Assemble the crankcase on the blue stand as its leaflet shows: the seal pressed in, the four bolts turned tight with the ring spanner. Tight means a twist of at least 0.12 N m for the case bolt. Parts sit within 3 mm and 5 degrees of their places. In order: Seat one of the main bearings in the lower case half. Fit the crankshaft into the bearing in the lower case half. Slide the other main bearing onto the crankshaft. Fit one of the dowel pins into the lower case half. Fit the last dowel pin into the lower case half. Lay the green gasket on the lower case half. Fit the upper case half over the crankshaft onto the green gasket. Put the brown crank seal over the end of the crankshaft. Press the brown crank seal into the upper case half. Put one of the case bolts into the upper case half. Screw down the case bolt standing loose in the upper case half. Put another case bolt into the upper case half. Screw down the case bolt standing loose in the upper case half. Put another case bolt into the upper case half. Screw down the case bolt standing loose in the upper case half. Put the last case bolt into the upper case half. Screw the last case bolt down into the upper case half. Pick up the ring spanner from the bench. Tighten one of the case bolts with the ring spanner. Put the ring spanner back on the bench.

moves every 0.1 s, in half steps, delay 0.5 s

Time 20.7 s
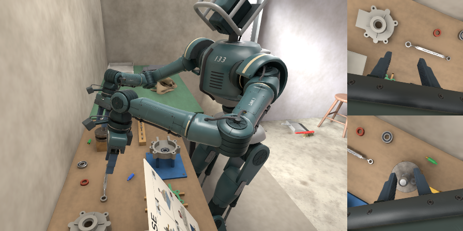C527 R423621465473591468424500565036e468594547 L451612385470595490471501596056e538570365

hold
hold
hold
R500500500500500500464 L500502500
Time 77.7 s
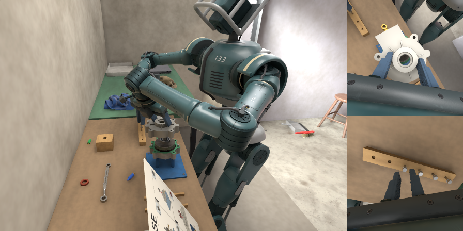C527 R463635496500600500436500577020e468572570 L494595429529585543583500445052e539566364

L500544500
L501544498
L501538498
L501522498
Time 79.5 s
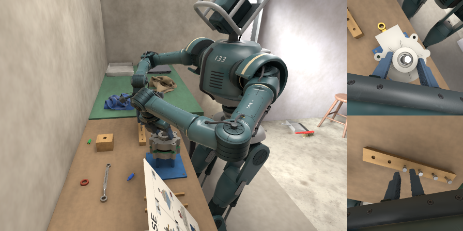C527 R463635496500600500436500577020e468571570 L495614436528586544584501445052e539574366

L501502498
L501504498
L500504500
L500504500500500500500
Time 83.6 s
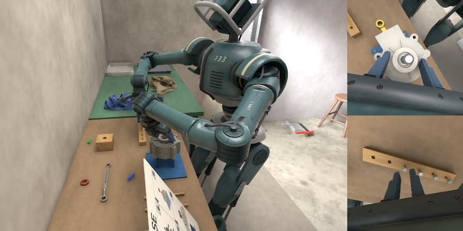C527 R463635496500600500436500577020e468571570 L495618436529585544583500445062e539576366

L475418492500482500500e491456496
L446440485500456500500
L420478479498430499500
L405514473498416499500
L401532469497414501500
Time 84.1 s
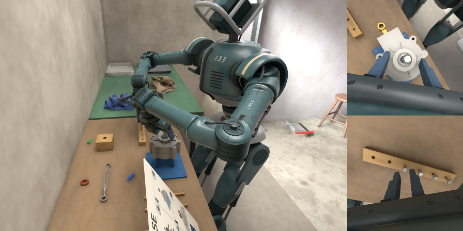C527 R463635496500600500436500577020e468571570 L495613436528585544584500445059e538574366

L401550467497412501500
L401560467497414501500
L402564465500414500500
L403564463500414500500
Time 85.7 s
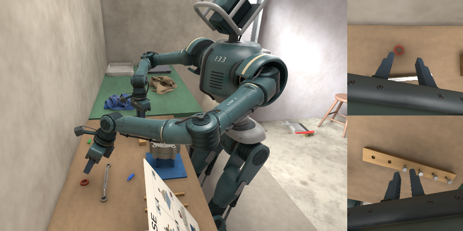C527 R463635496500600500436500577020e468572570 L425635410451587502502499600046e521578382

hold
hold
L497516497501500498500
L494530493
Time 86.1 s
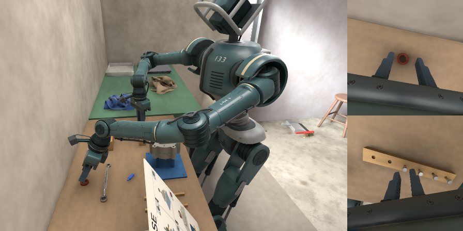C527 R463635496500600500436500577020e468572570 L421641408452588493486500599046e517580388

L495536496
L498530499
L500518500
hold
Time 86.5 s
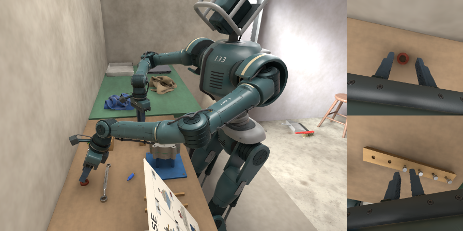C527 R463635496500600500436500577020e468572570 L421641408451587493486500599046e518580387

hold
hold
L500500500500500500460
L500500500500500500460
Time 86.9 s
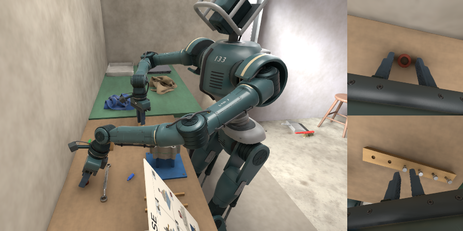C527 R463635496500600500436500577020e468572570 L420648407452588493486500599046e517583390

L500500500500500500460
L500500500500500500465
hold
hold
hold
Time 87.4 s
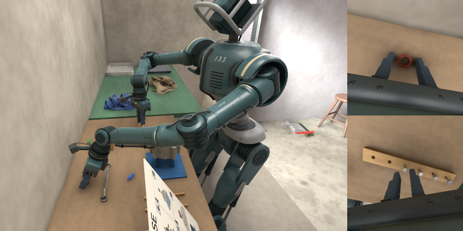C527 R463635496500600500436500577020e468572570 L420648407452588493486500599044e517583390

hold
L502476501
L507450503500502500500
L534432512500510500500
L565430526501518498500
L586434533501522498500
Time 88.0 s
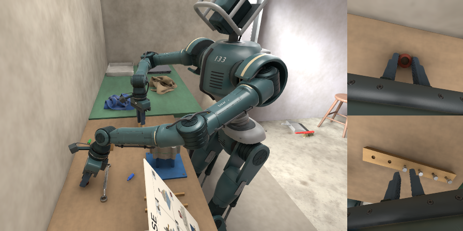C527 R463635496500600500436500577020e468572570 L420648407452588493486500599028e517583390

L593440537503522499500
L595444538503524499500
L595444538501524498500
L596444539500524500500e548468457
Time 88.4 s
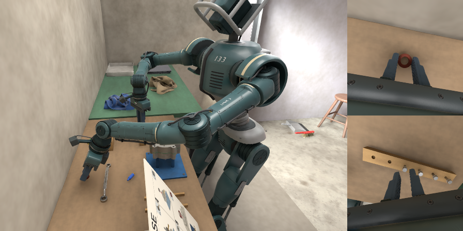C527 R463635496500600500436500577020e468572570 L423640409452587495489500599028e519580385

L596444539500524500500
L597446537501524498500
L597446537501526498500
L597448537501526498500
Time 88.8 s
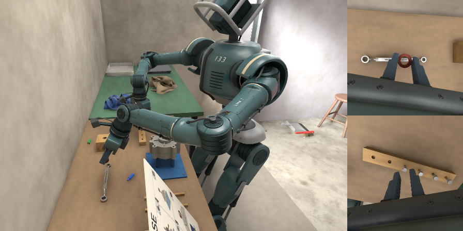C527 R463635496500600500436500577020e468572570 L442627416452587503505499600028e530575371

L598448540501524498500
L600452540501524498500
L596460539501524498500e533474483
L574480530501520498500
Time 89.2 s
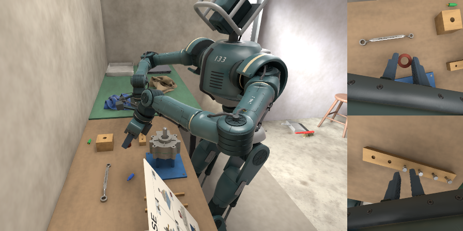C527 R463635496500600500436500577020e468572570 L462615424452587511522500598028e540569363

L546500519501512498500
L522506509500506500500
L507504503
hold
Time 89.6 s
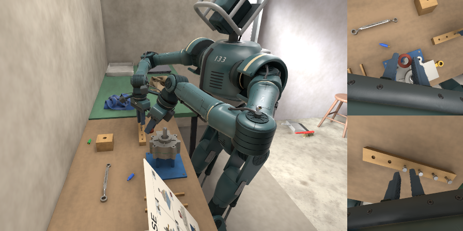C527 R463635496500600500436500577020e468572570 L483604431455587519539500592028e549564358

hold
L499510502
L499520502
L499530502
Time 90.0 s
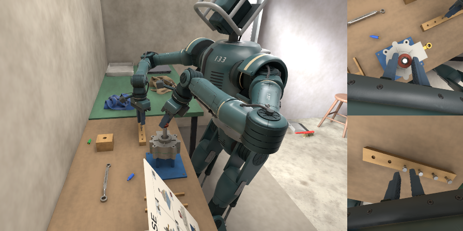C527 R463635496500600500436500577020e468572570 L494602436458588523548500588028e553562357

L500536500
L500542500
L500542500
L500534500
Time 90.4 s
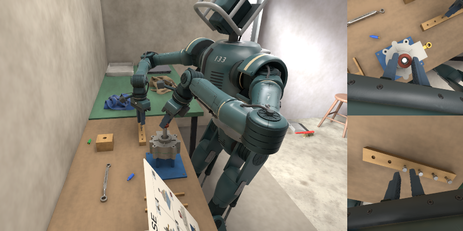C527 R463635496500600500436500577020e468572570 L495603436458588523548500588028e553563357

L500524500
L500512500
hold
hold
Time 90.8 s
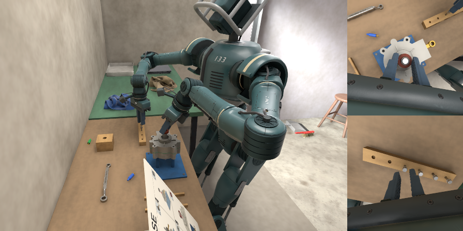C527 R463635496500600500436500577020e468572570 L494610436458588523548500588028e553567357

L500504500
L500502500501500498510
L500500500501500498508
hold
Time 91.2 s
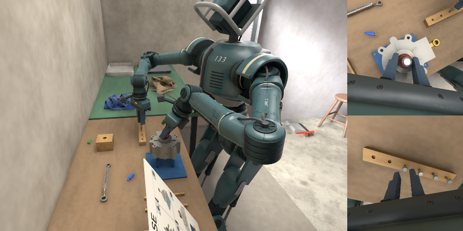C527 R464635496500600500436500577020e468572570 L494615436457587524548500588028e554570357

hold
hold
L500490500498500495500
L500482500496500490500
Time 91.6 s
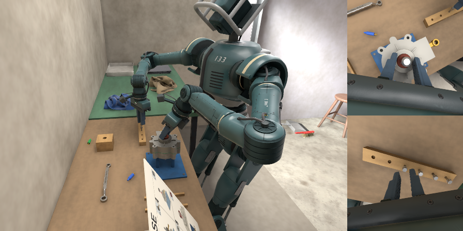C527 R464635496500600500436500577020e468572570 L494614436457587524548500588038e554569357

L500486500489500480500
L500496500485500472485
L503502499482502469500
L503504499481502467500e438476531
L503502499481500467500
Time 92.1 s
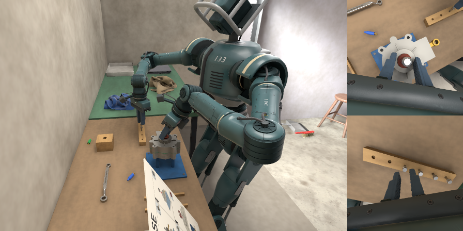C527 R464635496500600500436500577020e468572570 L494614436459588523548499588036e553569357

L503502499482500469500
L503506499486500475500
L503510499492500484500
L502516501495500491500
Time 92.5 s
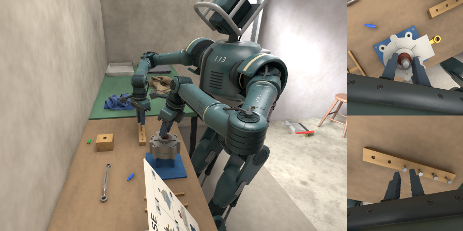C527 R463635496500600500436500577020e468572570 L495612436475596514548499587026e543565361

L500520500
L500514500
hold
hold
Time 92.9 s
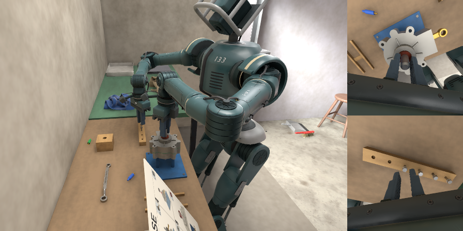C527 R463635496500600500436500577020e468572570 L495613436497600502549499587021e532562368

L500516500
L500520500
hold
hold
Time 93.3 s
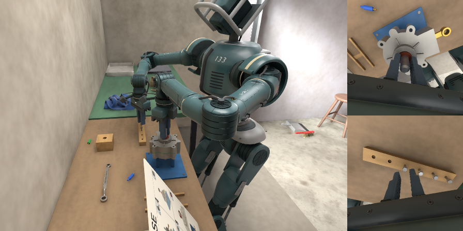C527 R464635496500600500436500577020e468572570 L495615436501600500549500587021e530562369

L500522500
L500524500
hold
hold
L500526500
L500528500
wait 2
R497514497501498498500 L500504500
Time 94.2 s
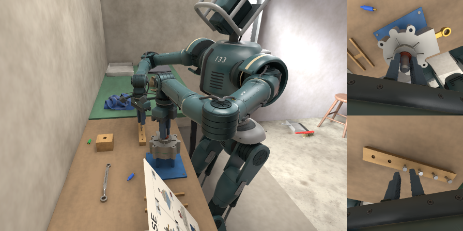C527 R464635496500600500436500577020e468572570 L495615436500600499549500587021e530562369

R497528497501496498500 L498476499
R497530497 L497432497
R500522500499498502480 L493402491501498503516
R500514500 L473422461503494508500
R500506500500500500500 L449456430506490513500
L434484411507486516500
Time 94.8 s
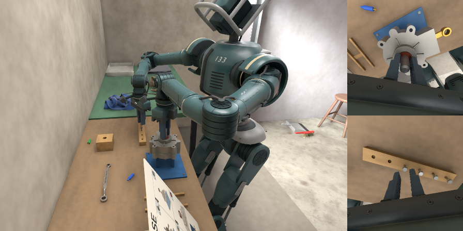C527 R464636496500600500436500577020e468572570 L495615436501600499549500587021e530562369

L432496408506486517500
R500502500 L432502406505486519500e545506473
L433502404505486519500e539506479
L433502404506486517500e533506483
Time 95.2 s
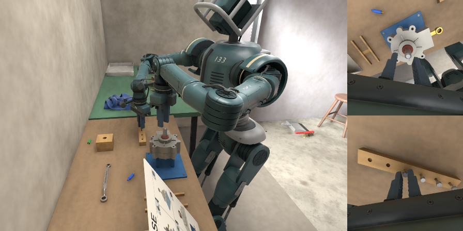C527 R463641496500600500435500576010e468574570 L493600432499600501547500588036e532555368

L432502406506488517500
L430500407505486519500
L432502406505486519500
L434502407506486517500
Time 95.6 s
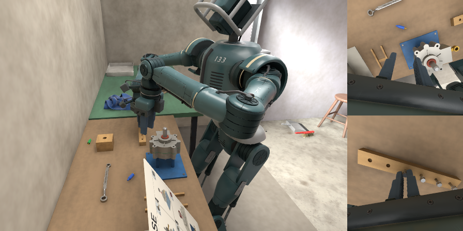C527 R463641496500600500435500576009e468574570 L479597413486599505538501593037e542556361

L436500412506488517500
L447500429503490514500
L462500450503492510500
L478500474
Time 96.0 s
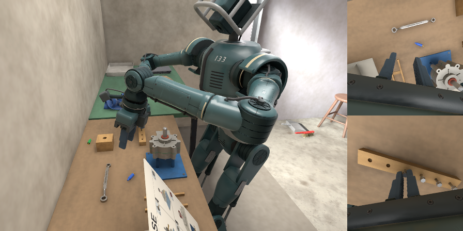C527 R463641496500600500435500576009e468574569 L464597393473596507529501596037e547558359

L492500493500498504500
L499500502499500502500
hold
R500498500
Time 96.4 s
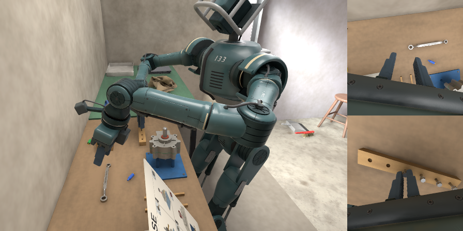C527 R463641496500600501435500576009e468574569 L452598375462592508520500598037e546560359

R500478500
R501452498500496500500
R508436490500474500500
R516434481500446500500
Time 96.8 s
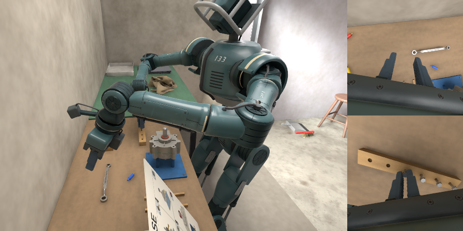C527 R463641496500600500435500576009e468574569 L449597372459591508518499598037e545560360

R525442469500426500500
R530454463500416500500
R531464461500412500500
R530468463500410500500
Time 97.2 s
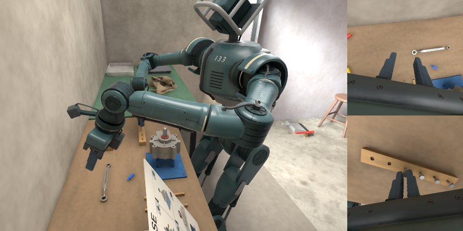C527 R463636495500600500434500575009e468572570 L449597372459591508518499598037e545560360

R530470463501410498500e483480457
R530470463501412498500
R530468463498412499500
R529468464498410499500
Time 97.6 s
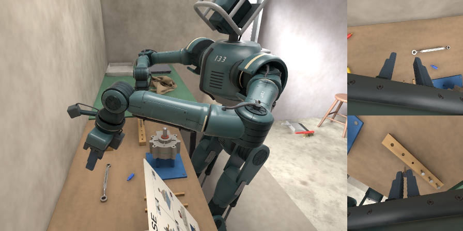C527 R468624490500600500407500536009e465568565 L449597372459591508518499598037e545560360

R529470464500410500500
R530472463500412500500
R530472463500412500500
R529474464500412500500
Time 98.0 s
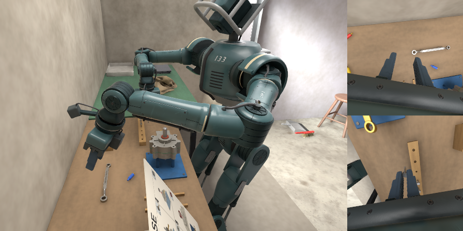C527 R474617482500600501404500472009e461564555 L449597372459591508518499598037e545560360

R529478464500410500500
R530480463498410499500e498482452
R530482463498410499500
R532484463501410498500
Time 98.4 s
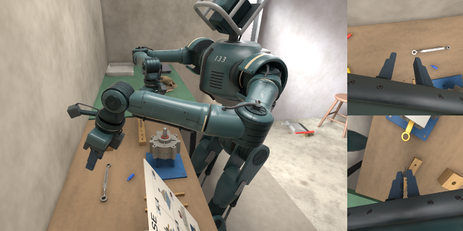C527 R481611474499600500441500419009e459561545 L449597372459591508518499598037e545560360

R530486463500410500500
R530492463500412500500
R529496464500412500500
R530500463498410499500
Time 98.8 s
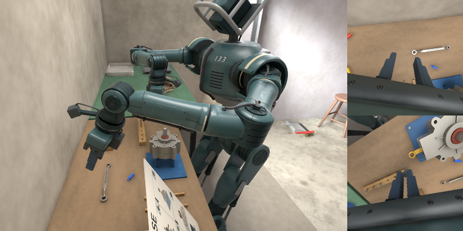C527 R487606466499600500502500400009e458558535 L449597372459591508518499598037e545560360

R533506461498410499500
R534510460500410500500
R533514461500412500500
R529518464498416499500
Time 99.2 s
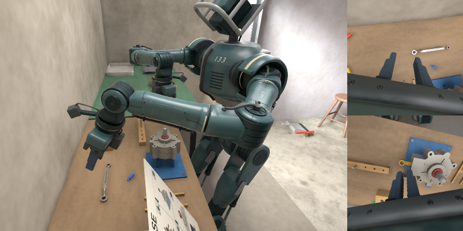C527 R494603458499600500562500422009e459557525 L449597372459591508518499598037e545561360

R520522476498438499500
R509524489500462500500
R501516496500482500500
hold
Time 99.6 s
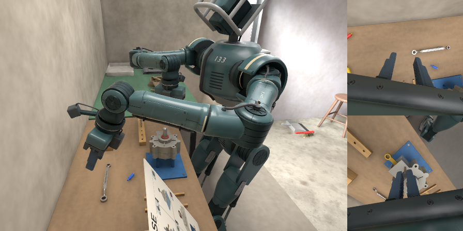C527 R500604450500600500597500476009e461558514 L449597372459591508518499598037e545561360

hold
R500500500
hold
R500508500
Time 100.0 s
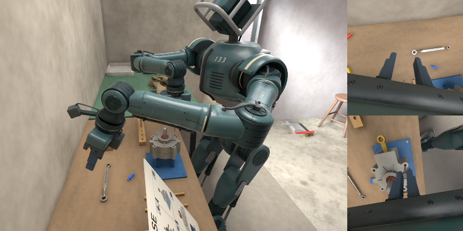C527 R505608445500600500598500522009e464560508 L449597372459591508518499598037e545561360

R501514503502500501500
R501518503
R500518500
R500512500
R500504500
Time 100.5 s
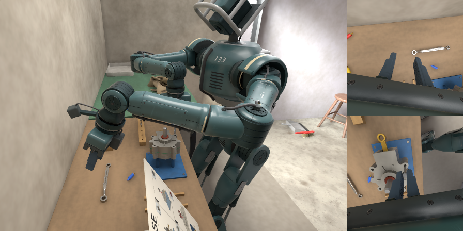C527 R505609445500600499597500524009e464561508 L449597372459591508518499598037e545561360

hold
hold
R501514498
R499530497500500500508
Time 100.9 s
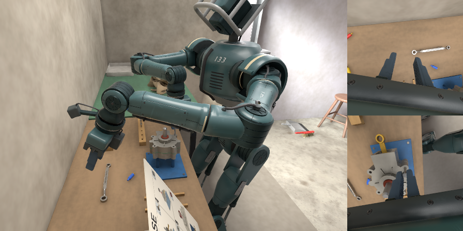C527 R505613445500600500597500524009e464562508 L449597372459591508518499598037e545561360

R499532497
R500524500500508500500
R500514500499544502500
R498504499499586502500
R498502499500606500500
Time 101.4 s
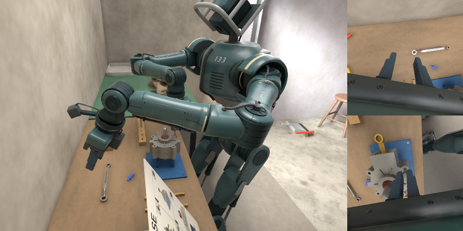C527 R505615445500600500597500524009e464563508 L449597372459591508518499598037e545561360

R498502499500610500500
R498502499500612500500
R498502499500612500500
R498502499502612501500
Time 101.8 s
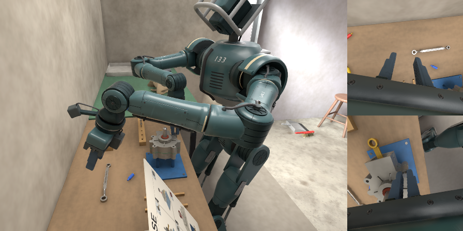C527 R505619445500600500600500503010e464566508 L449597372459591508518500598037e545561360

R498502499501612503500e502516501
R498502499499612502500
R498502499500612500500
R499502497500612500500
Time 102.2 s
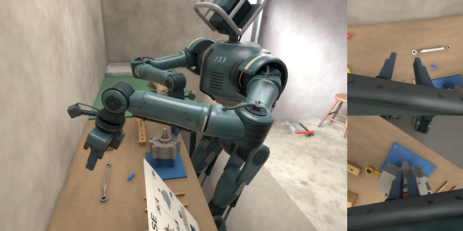C527 R505619445500600500572500431009e464567508 L449597372459591508518499598037e545561360

R499502497500612500500
R499502497499612502500e504518500
R499502497499612502500
R499502497500612500500e497490501
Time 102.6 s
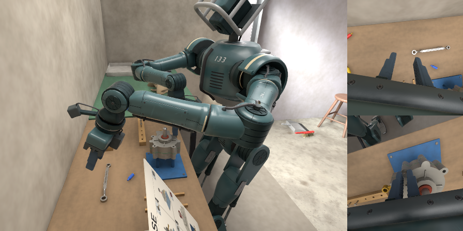C527 R505619445500600500501500400010e465570508 L449597372459591508518499598037e545560360

R499502497500612500500
R499502497500612500500
R499502497499612502500
R499502497499612502500
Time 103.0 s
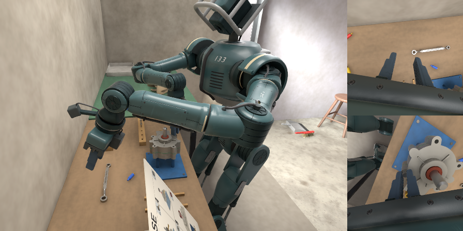C527 R505619445500600500429500430010e465573508 L449597372459591508518499598037e545560360

R499502497500612500500e498488499
R499502497500612500500
R499502497500612500500
R498502499502612501500
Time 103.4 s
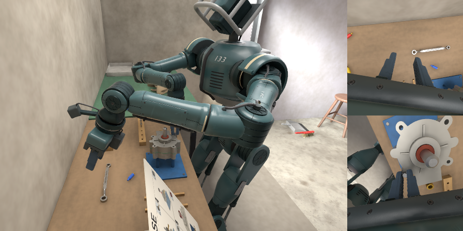C527 R505619445501600500400501503010e465573508 L449597372459591508518499598037e545560360

R498502499500612500500
R499502497499612502500e498490499
R498502499501612503500
R498502499502612501500
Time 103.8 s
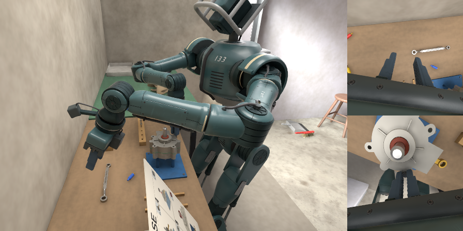C527 R505619445500600500433500574010e465572508 L449597372459591508518500598037e545560360

R498502499500604500510
R498502499500566500506
R498502499500520500500
R501498498500460500500
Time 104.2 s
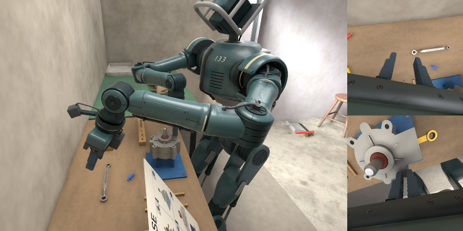C527 R505619445500600500506500600010e465573508 L449597372459591508518499598037e545560360

R500498500500414500500
R500500500500394500500
R500500500498390499500
R500500500498388499500
